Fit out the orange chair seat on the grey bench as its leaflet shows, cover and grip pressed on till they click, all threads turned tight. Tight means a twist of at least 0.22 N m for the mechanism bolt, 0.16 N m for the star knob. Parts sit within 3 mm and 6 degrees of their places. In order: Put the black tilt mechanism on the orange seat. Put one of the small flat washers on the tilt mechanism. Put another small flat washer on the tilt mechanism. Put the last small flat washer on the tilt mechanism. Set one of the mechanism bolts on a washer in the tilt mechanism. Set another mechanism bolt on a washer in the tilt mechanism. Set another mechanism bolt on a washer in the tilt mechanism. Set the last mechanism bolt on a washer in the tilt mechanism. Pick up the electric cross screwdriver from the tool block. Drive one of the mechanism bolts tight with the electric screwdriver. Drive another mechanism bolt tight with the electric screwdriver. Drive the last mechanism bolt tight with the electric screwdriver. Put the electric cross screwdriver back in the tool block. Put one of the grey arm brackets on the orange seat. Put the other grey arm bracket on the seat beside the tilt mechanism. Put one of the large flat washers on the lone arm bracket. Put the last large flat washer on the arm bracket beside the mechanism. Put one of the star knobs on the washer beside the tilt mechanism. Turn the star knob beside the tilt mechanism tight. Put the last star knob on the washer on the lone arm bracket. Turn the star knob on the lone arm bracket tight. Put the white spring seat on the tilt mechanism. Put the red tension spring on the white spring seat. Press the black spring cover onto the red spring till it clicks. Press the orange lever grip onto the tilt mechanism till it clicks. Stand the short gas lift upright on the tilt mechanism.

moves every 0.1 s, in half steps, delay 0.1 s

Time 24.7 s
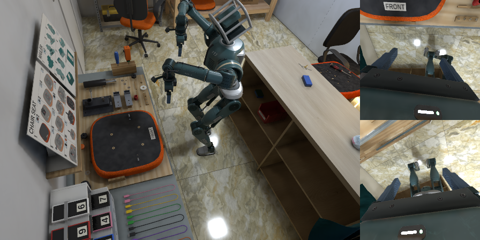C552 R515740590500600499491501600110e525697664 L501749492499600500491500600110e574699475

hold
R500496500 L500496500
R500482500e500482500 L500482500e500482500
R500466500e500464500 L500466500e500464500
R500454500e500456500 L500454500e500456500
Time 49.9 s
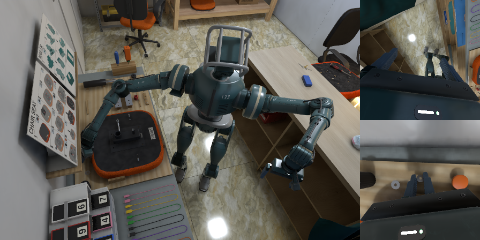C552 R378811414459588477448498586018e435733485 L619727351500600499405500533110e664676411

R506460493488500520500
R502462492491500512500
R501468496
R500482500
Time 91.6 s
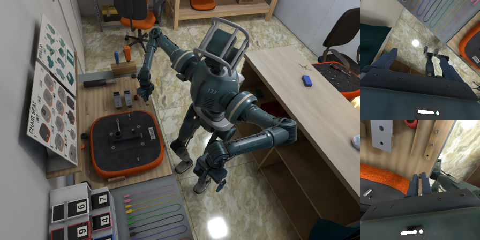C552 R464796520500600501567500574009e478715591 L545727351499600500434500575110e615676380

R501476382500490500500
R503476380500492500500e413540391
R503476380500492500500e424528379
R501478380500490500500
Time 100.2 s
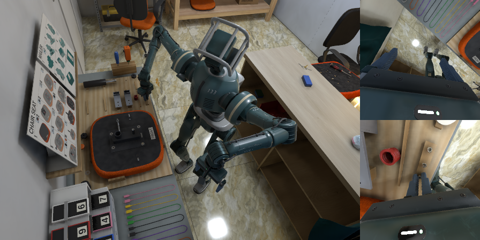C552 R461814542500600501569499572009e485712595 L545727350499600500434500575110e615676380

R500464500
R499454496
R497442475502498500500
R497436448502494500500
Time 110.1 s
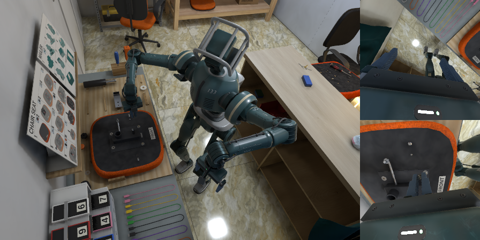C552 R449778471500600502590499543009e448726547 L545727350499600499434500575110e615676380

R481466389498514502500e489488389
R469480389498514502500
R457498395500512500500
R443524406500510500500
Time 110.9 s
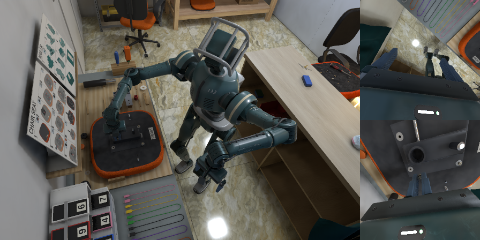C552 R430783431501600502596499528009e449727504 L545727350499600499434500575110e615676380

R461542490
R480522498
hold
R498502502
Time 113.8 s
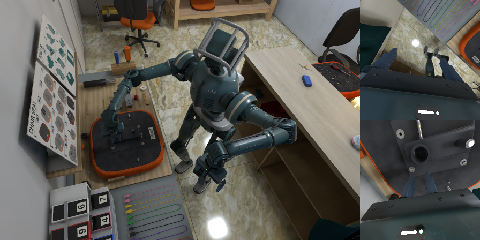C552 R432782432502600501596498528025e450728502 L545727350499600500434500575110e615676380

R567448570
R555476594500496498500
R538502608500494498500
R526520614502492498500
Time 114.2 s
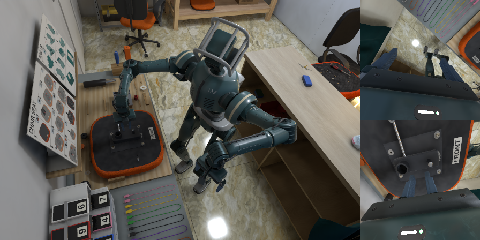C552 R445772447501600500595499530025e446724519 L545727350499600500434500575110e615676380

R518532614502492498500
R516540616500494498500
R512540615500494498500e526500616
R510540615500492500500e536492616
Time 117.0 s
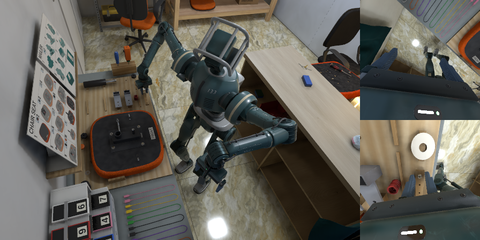C552 R457813558500600502586499552025e493707599 L545727350499600500434500575110e615676380

hold
hold
R500498500498500500474
hold
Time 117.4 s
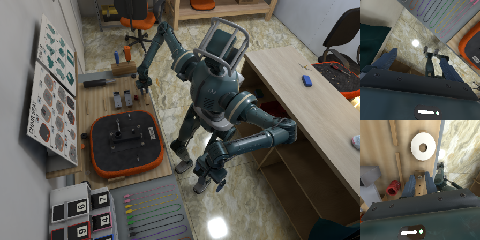C552 R457814558500600502586499552025e492707598 L545727350499600500434500575110e615676380

hold
hold
hold
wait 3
R500490500
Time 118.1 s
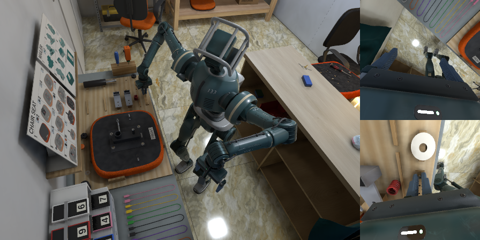C552 R457814558500600501586499552009e492707598 L545727350499600500434500575110e615676380

R500478500e517498506
R500464500
R499454496500498500500
R493442474500496500500
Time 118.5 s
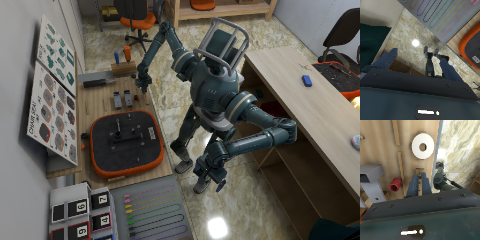C552 R457809558500600501586499552009e496706600 L545727350499600500434500575110e615676380

R483436447500492500500
R475446419500488500500
R469462395500484500500
R465472386500484500500
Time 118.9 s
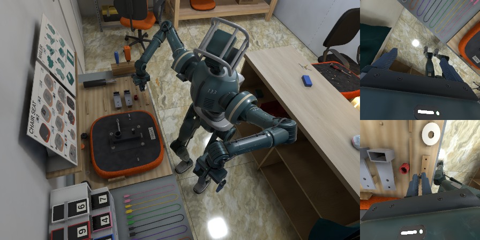C552 R454797547500600501582500557009e494707599 L545727350499600500434500575110e615676380

R465476386500484500500
R465478386500484500500
R464480384500482500500
R464480384498482500500
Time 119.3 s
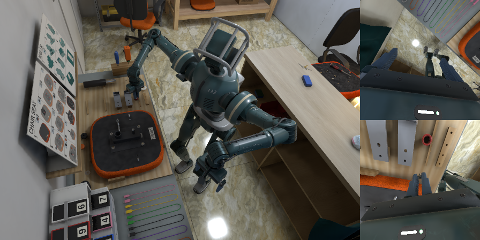C552 R446791522500600501575499566009e474717588 L545727350499600499434500575110e615676380

R466480384498482500500e422536407
R466478384500484502500
R464478384500484502500
R465482386500482500500
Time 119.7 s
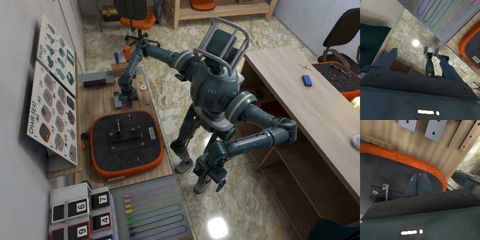C552 R438787496500600501566499575009e456726568 L545727351499600499434500575110e615676380

R461482385498482500500
R459488387498484502500
R452494389500484502500
R446510400500486502500e487502391
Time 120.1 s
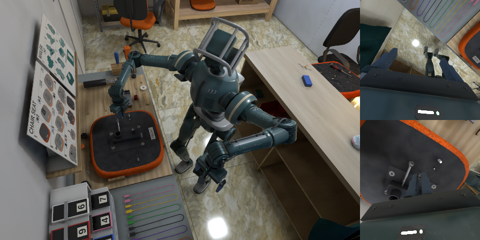C552 R430783471501600500556499583009e447730544 L545727350499600499434500575110e615676380

R444524418500490502500
R451530451498494502500
R462530477
R479520493
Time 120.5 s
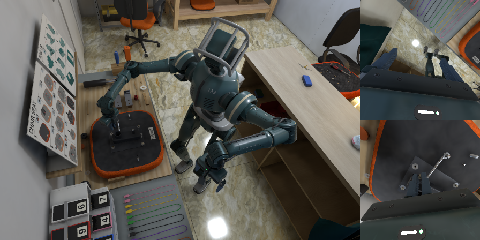C552 R419787454501600501549499587009e446731523 L545727350499600500434500575110e615676380

hold
hold
hold
R500510502502500498500
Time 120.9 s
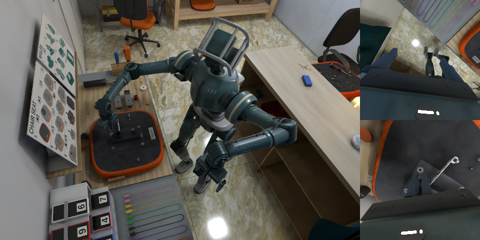C552 R417790453501600500549500587009e446732521 L545727350499600500434500575110e615676380

R500520500
R500524500502500498500
R500522500
R500520500
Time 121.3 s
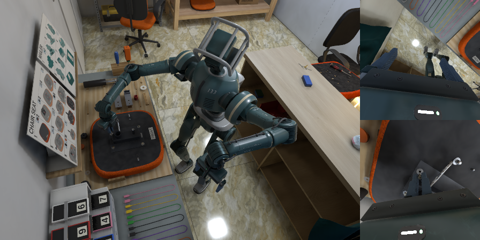C552 R417793453502600502548498587009e447733520 L545727350499600500434500575110e615676380

R500516500
R500516500
R500516500
R500512500
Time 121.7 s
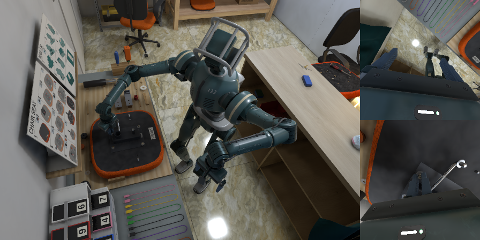C552 R417797453502600502548498587009e447735520 L545727350499600500434500575110e615676380

hold
hold
hold
R500502500500500500511
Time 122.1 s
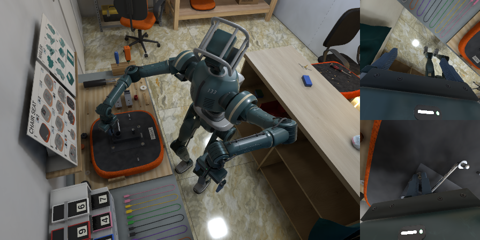C552 R417798453502600502548498587009e447736520 L545727350499600500434500575110e615676380

hold
hold
hold
R500488500
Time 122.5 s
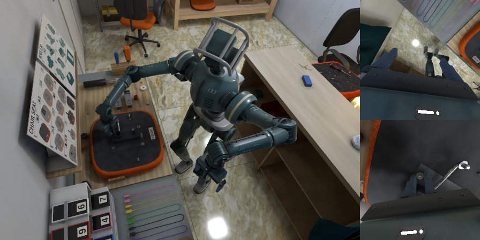C552 R417799453502600502548498587020e447736520 L545727350499600500434500575110e615676380

R500468500
R499450512500494500539
R501438535500486500500
R500442566500476500500e493470568
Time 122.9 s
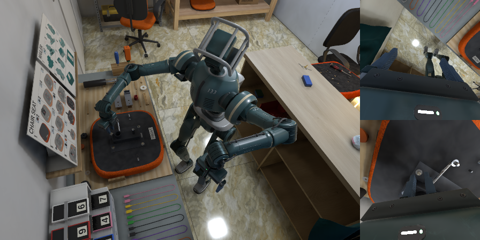C552 R417791455502600502546498589026e446733521 L545727350499600500434500575110e615676380

R500458594500464500500e499474592
R502474613500456498500e508480606
R504480615500454498500
R503480617500454498500
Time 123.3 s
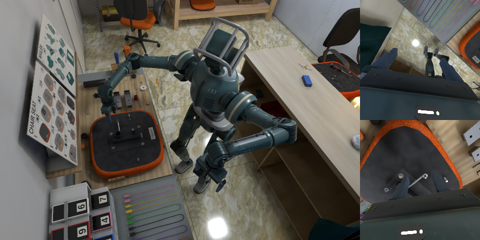C552 R417782476501600502519498598059e446728540 L545727350499600500434500575110e615676380

R503480617500454498500
R501480619500454500500
R501482619500452500500
R501482617500454498500
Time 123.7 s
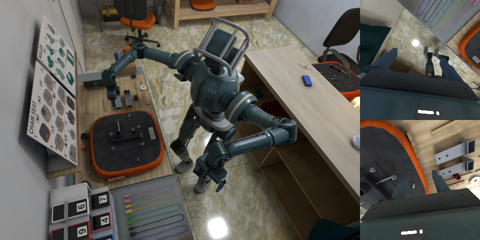C552 R417777502501600502484498599059e453724563 L545727350499600500434500575110e615676380

R501482617500454498500
R502482615500454500500
R503480617500452500500
R503480617500452500500
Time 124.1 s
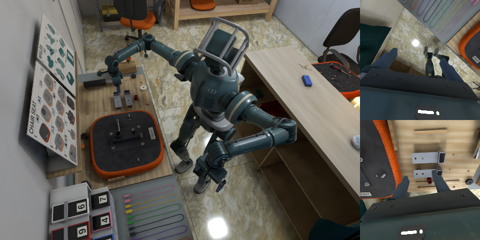C552 R418773528501600502451499587059e466720581 L545727350499600500434500575110e615676380

R501482617500454500500
R501482617500454500500e558490543
R501480617502452500500
R501480619502452500500
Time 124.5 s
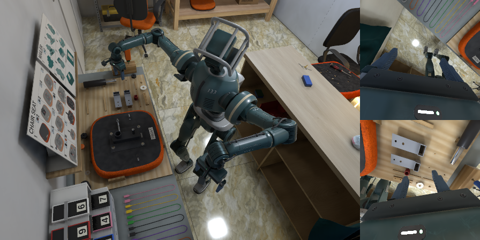C552 R418769554501600501424499565059e479716592 L545727350499600500434500575110e615676380

R502480615500454500500
R502480615500454498500
R501482617500452500500
R501482617500452500500
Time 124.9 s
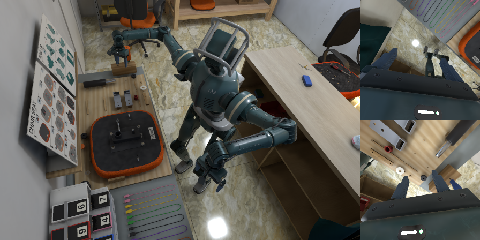C552 R419764579501600501406500535059e490714598 L545727350499600500434500575110e615676380

R501480617502452500500e515504507
R501482617502452500500
R501484617500452500500
R502488615500454500500
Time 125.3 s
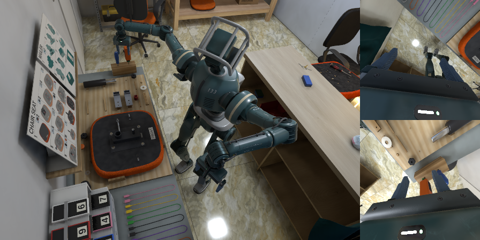C552 R420760605501600501400501500059e493714600 L545727350499600500434500575110e615676379

R501492609502456500500
R500502584502466500500
R499514553502478500500
R498516530502486500500
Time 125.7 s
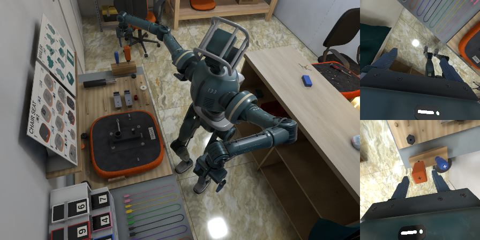C552 R421759626501600501404501473059e489713598 L545727350499600500434500575110e615676379

hold
hold
hold
R500500500
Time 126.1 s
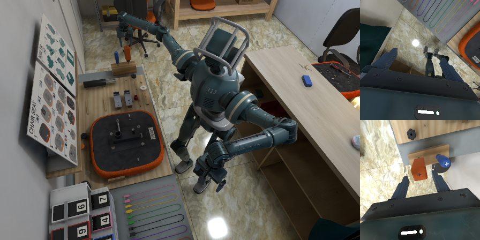C552 R420761628501600501405501468059e488714597 L545727350499600500434500575110e615676379

R502510502502500502500
R503524503505500503500
R503540503505500503500
R500554500
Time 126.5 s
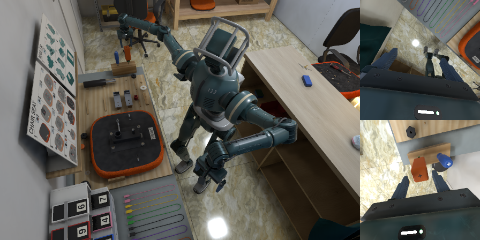C552 R421764629500600504405501468059e490714598 L545727350499600500434500575110e615676379

R498560502
R498558502
R500550502
R500540500
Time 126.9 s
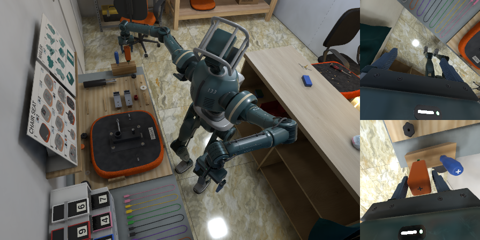C552 R421777629499600504405501468059e490716599 L545727350499600500434500575110e615676379

R500528500
R500520500
R500514500
R500506500
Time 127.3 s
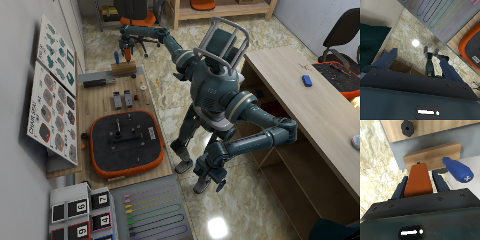C552 R421783629499600504405500468059e490718598 L545727350499600500434500575110e615676379

hold
hold
R500500500500500500460
R500500500500500500460
R500500500500500500460
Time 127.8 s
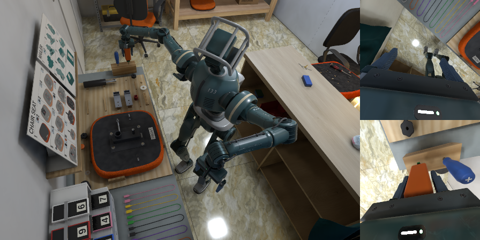C552 R421783629499600504405500468050e490718598 L545727350499600500434500575110e615676379

R500500500500500500460
R500500500500500500490
R500500500500502500490
R500500500500500500490
hold
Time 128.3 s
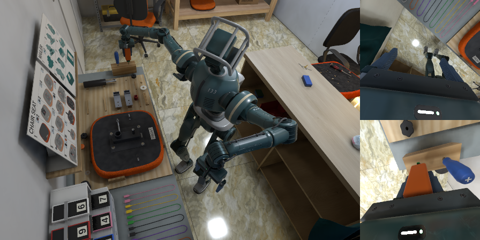C552 R421783629499600504405500469042e490718598 L545727350499600500434500575110e615676379

R500500500500500500500
hold
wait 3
R500478500
R500454498
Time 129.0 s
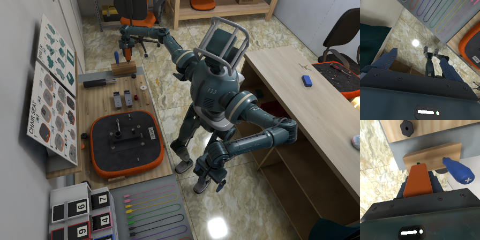C552 R421783629499600504405500468042e490718598 L545727350499600500434500575110e615676379

R502444498
R502442498
R502444498
R503446497
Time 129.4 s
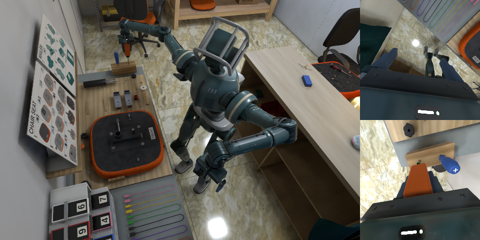C552 R421771629499600504405500469042e491716599 L545727350499600500434500575110e615676379

R503452486
R506460473500502500500
R511472449500504500500
R518482424500504500500
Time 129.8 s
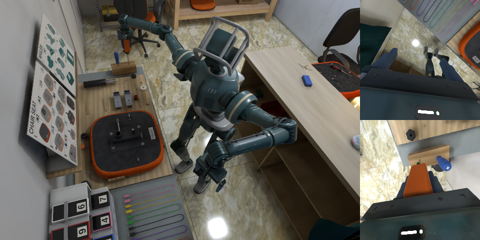C552 R422762624499600505405500470042e493713599 L545727351499600499434500575110e615676379

R523490403498504500500e540504513
R526494387498506500500
R526494379498506500500
R527494377498506500500
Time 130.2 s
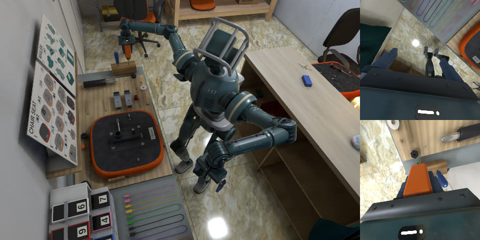C552 R426760603498600505404500473042e501713602 L545727350499600499434500575110e615676380

R529496377496508499500
R528496379497508497500e490506498
R527496377498506498500e478510495
R524494378498506500500
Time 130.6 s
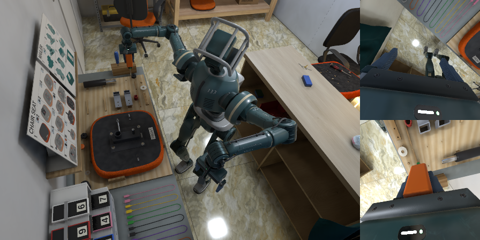C552 R432760576499600504402500478042e502713603 L545727350499600499434500575110e615676380

R527494377498506500500
R529496377498506500500
R529496377496506499500
R526496379496508499500
